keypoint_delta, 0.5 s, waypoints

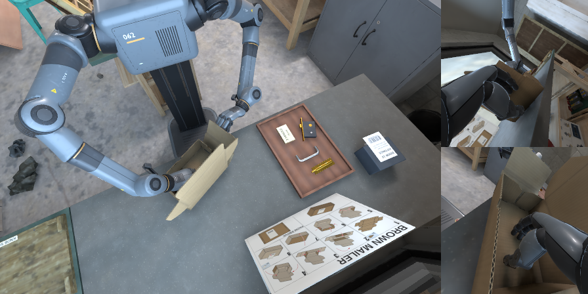R -203 871 210, -1 100 1, 90 0 44, 50, tips 17 14 123, 27 81 125, 6 79 124, -16 80 121. L -53 830 412, -35 63 -69, 57 73 37, 39, tips 16 -19 124, 26 -75 125, 6 -76 124, -15 -75 121. Base. Camera 1690, -6 92 38, 100 7 0

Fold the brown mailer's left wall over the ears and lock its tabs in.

R500514500488497496496501500t500501500i499493500m500513502r500500500 L480474452517520514494498495t500509500i501493500m500487500r500493500
